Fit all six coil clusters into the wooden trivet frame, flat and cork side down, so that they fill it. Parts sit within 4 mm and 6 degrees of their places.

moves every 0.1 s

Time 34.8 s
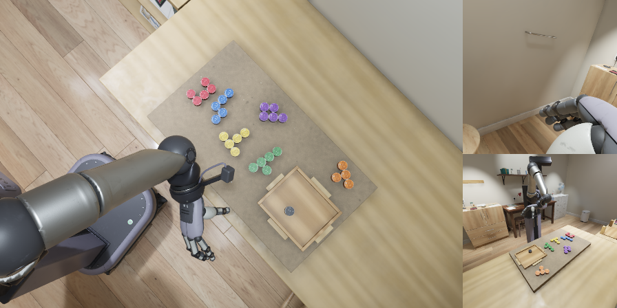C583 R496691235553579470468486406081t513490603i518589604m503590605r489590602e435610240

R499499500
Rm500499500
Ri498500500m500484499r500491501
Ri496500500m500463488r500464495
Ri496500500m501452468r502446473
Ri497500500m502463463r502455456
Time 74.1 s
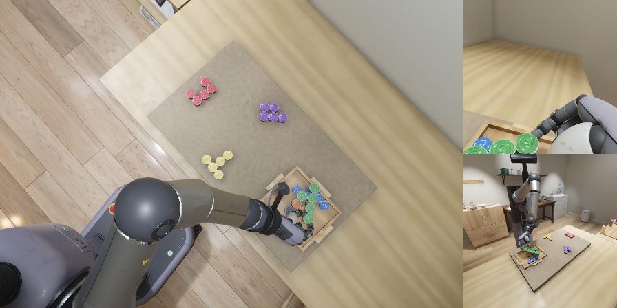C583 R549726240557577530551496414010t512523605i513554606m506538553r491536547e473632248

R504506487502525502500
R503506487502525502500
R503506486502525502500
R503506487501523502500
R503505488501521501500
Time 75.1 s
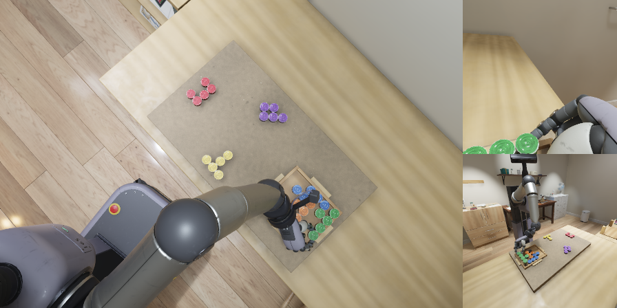C583 R553730231562579500501500400010t512523605i513554606m506538553r491536547e486635241

hold
R499499499
hold
R499500500
R498502500501501499500
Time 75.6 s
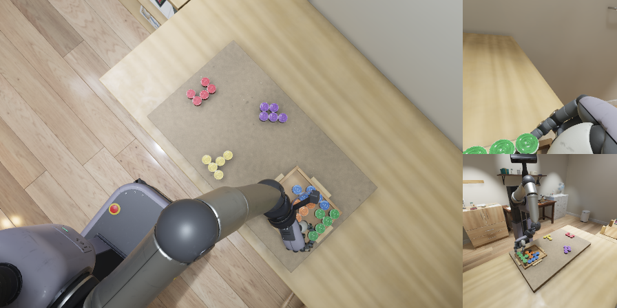C583 R553731230562579500500500400010t512523605i513554606m506538553r491536547e486635240

R498504500501502498500
R499505499
R499505500
R499505500
R498504500
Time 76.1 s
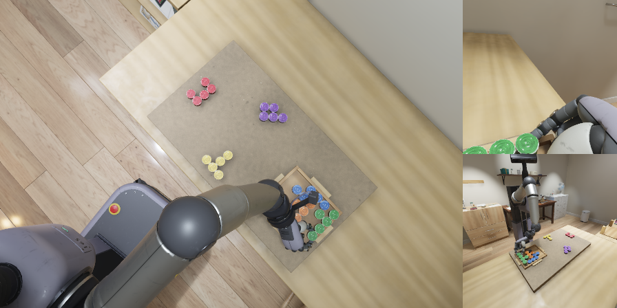C583 R553733230563578500498501400010t512523605i513554606m506538553r491536547e487637241

R498503500
hold
R498500501
hold
R497499502
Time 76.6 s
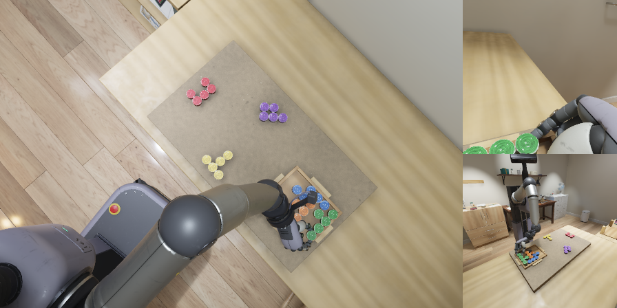C583 R552734230563578500498501400010t512523605i513554606m506538553r491536547e487638242

R497499502
hold
R498500501
R498500501499500500500
R499501501498500501500
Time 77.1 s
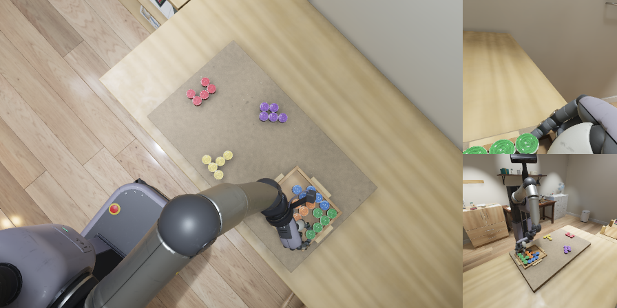C583 R552734231563578499498501400010t512523605i513554606m506538553r491536547e487638242

R499502500497500501500
R499502500t500512496
R499501500498500501500
R499500501
R500500501
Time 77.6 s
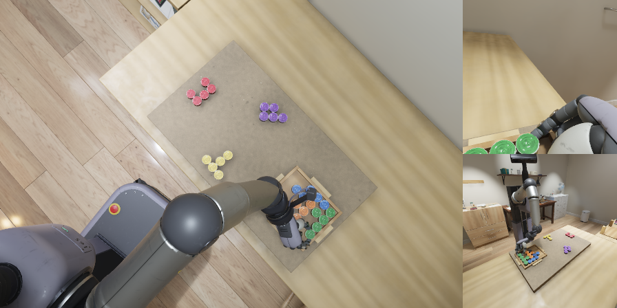C583 R552735231562579497498497400010t511523604i513554606m506538553r491536547e488640242

R501499501
R501499501
R501499501
R501499501
hold
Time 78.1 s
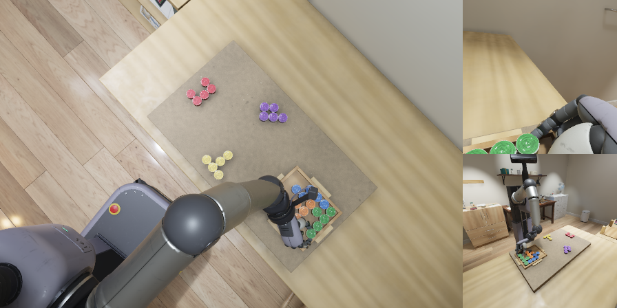C583 R553735231561579497499497400010t511523604i513554606m506538553r491536547e488640242

hold
hold
R499499501500503499500
R498499501500505500500
R499499501500505500500t503512497
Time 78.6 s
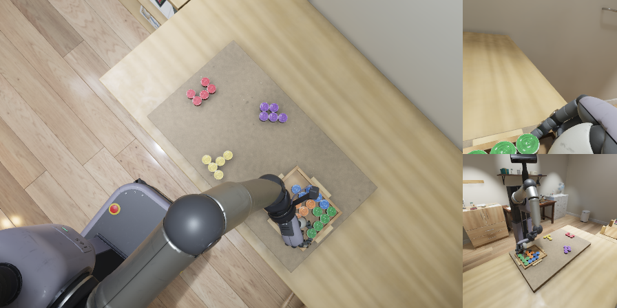C583 R553735232562579496497497400010t511523604i513554606m506538553r491536547e489641242

Rt502509498i501491497
Rt501503499i501497499
Rt500499500i500501500
Rt500498500i500502500
Rt500497500i500503500
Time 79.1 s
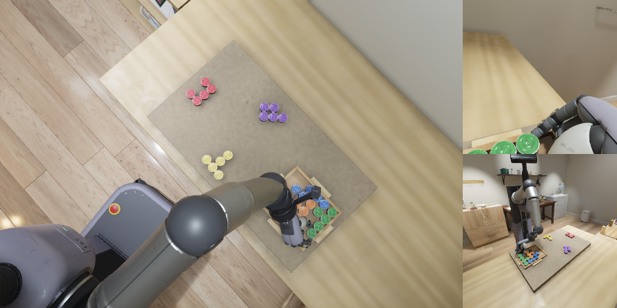C583 R553735232561579494493497400012t511522604i513556606m506538553r491536547e489641242

Rt500496500i500503500
Ri500503500
Rt500499500i500503500
Ri500503500
R499496500t500501500i500503500
R499493500
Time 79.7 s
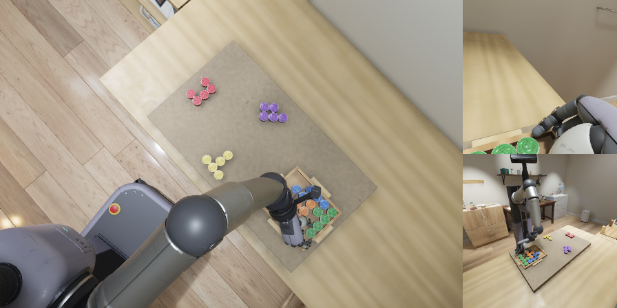C583 R553735232561579494493497400017t511519604i513560605m506538553r491536547e489641242

R499491500i499503500m500500501r500499501
R498490500t501498500i500502500m500499505r500499504
R497488502500497499500i500501500m500500505r500498505
R495487504500492499500m500500505r500499506e487488503
R493488508500486499500m500500505r500499505e482486506
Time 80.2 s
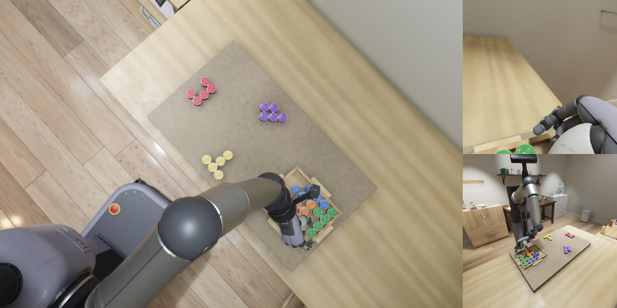C583 R552731232562579496497497400020t512518604i512562605m506537558r491534552e487637241

R491490510500482500500e478487509
R490492512500478500500i500499500e476488510
R489493513499477500500
R489494514499476500500m500500501
R488495514499475500500
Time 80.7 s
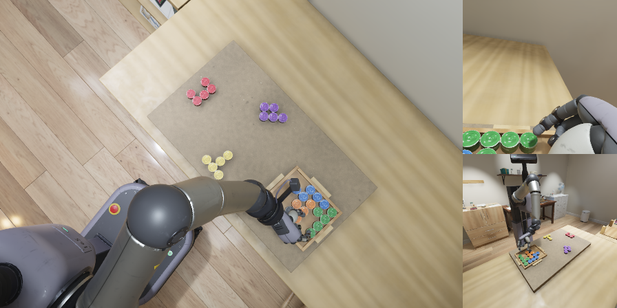C583 R548728239560578517531496405019t512517604i513562605m506537562r491533555e477633246

R488495514500475500500e478494509
R488496514500476500500e486492502
R488496514500476499500e495490495
R489496515500476499500e502489489
R489496516500475499500
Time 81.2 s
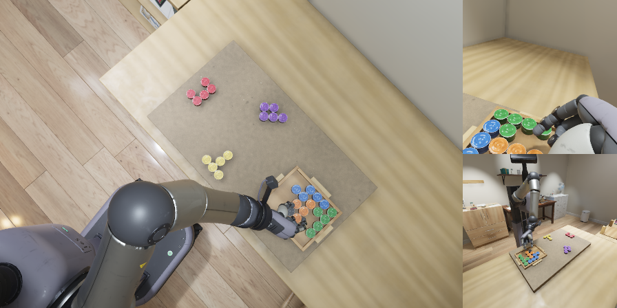C583 R544726244552578535560496420019t512517604i513562605m506537562r491533555e471629246

R489496517500475500500
R488496518500475500500
R488496518500475499500
R488496518500475499500
R489496518500475499500
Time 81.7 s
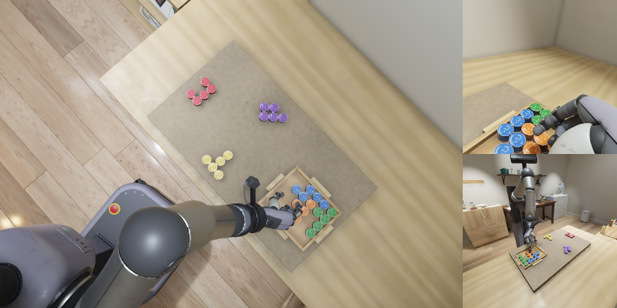C583 R539725252537578551585495447019t512517604i513562605m506537562r491533555e477624238

R489496519500475499500
R488496519501475499500
R487497519501475499500
R488496520501475499500
R488497520500475499500
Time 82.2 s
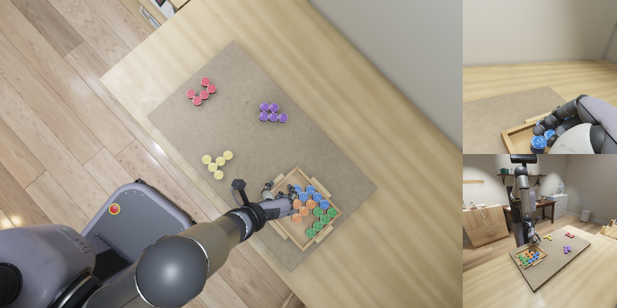C583 R533724262514577562599494485019t512517604i513562605m506537562r491533555e484622228

R488497521500475499500
R487497521501475499500e513501483
R486497522501475499500
R486498523501475499500
R486498524501475499500
